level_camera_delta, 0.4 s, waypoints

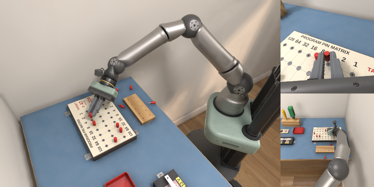R -174 612 513, -40 50 -77, -89 0 46, 10. Base. Camera 1499, 2 70 72, 100 -3 0

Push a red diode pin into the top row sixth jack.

R501506501500500500490 B500500500
